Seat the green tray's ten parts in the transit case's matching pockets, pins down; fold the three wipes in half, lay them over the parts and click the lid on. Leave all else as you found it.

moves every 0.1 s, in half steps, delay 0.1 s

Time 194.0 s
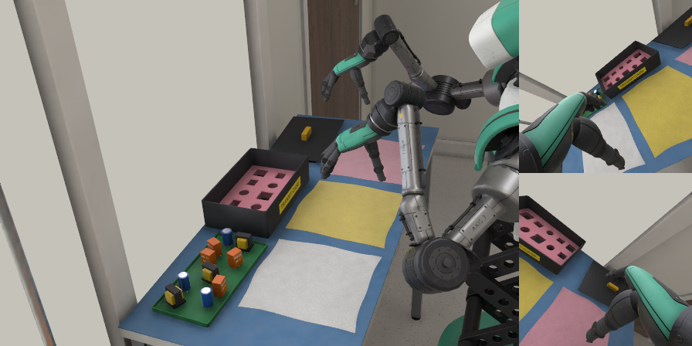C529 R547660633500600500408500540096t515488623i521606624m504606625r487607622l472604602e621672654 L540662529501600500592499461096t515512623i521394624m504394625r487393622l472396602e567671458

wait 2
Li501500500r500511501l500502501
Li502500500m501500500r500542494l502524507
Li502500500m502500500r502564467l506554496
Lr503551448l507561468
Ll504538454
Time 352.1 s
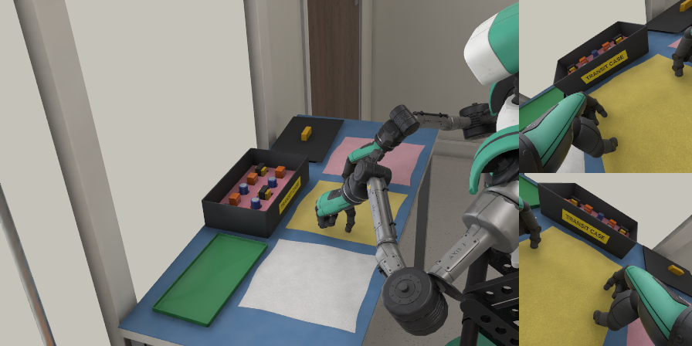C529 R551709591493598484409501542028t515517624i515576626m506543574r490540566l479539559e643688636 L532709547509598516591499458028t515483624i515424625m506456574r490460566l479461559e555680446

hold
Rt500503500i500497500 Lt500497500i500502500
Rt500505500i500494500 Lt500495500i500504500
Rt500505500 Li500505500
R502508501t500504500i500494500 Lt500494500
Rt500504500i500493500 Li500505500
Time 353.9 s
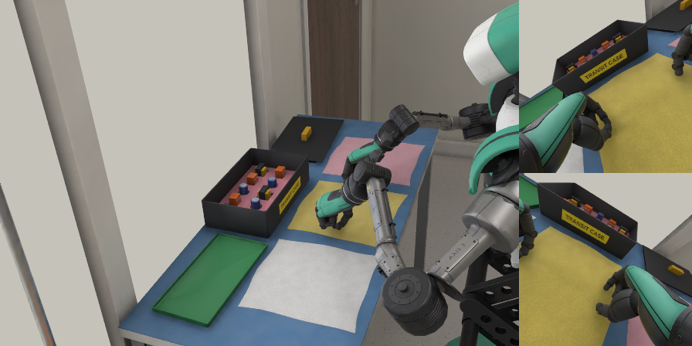C529 R551709591494598484409501542012t515532625i515575626m506543574r490540566l479539559e643688636 L532709547509598515591498458000t516458620i519448621m507456569r490460562l479460556e555680446

Rt500505498i500494499m500500498r500500498l500500499 Lt499506504i497493504
Ri500494499m500500497r500500497l500500497 Lt499501502i499498502
Rt500503499m500500497 Lt499499501i499500501
Rt500508497i501491498m500500497r500500497 Lt500498501i500502501
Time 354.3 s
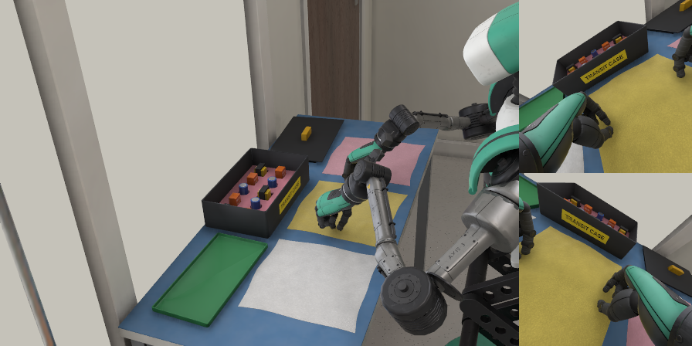C529 R551709591493598484409501542004t516538623i515570625m506543572r490540564l479539557e643688636 L532709548509598515590498457000t515461623i516444625m507456574r490460566l479461559e555680446

Rt502519493i503481495m500500497l500501498 Lt500498501
Rt503525488i504475491m500500497r500500497l500500498 Lt500497501i501503501
Rt499493504i498504503m500500505r500500504l500499504 Lt500495500i501505500
Rt499491505i498505503l500499504 Lt500494500i501506499
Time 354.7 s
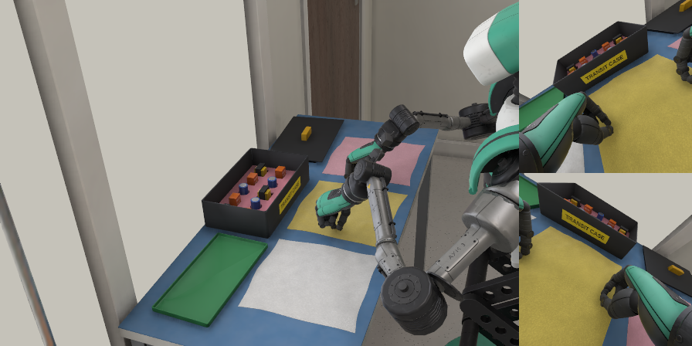C529 R551709591493598484409501542000t517549620i518558622m506543568r490540561l479540555e643688636 L532709548509598516590498457000t516460625i517446626m507456574r490460566l479461559e555680446

Rt499492504 Lt499493499i500507498
Rt500500501i500497500 Lt500491497i501509497
Rt500502500i500496500 Lt502479491i504521491m500500498r500500498l500500498
Rt500504500i500496500 Lt503466484i506532483m500500497r500500497
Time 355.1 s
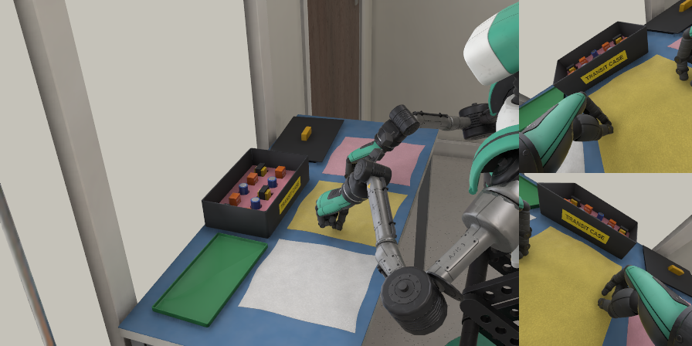C529 R551709591493598484409501542000t515541624i516562625m506543574r490540566l478539559e643688636 L532708548509598515590498457000t515459626i517448626m507456574r490460566l479461559e555680446

Rt499504500i500496500 Lt504464483i507533481m500500497r500500497l501500497
Ri501496500 Li507532482m500500497r500500497l501499497
Rt500503500i501495500 Lm500500497r500500497
Ri500495500 Lt504465483m500500497r500500497l500500498
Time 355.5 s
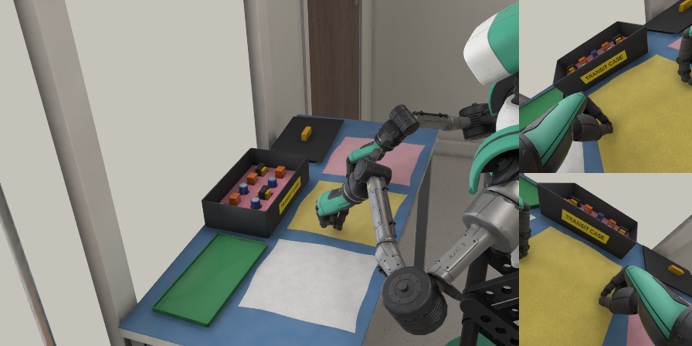C529 R551709591493598484409501542000t515545625i516558626m506543574r490540566l478539559e643688636 L532709548509598516590498457000t515458625i517450625m507456570r490460562l479460556e555680446

Ri500494500 Lm500500497r500500497l500500498
Ri501493499 Lm500500497l500500498
Ri501492498 Lm500500497r500499497l500499498
Rt501506498i501493498 Lm500500497l500499498
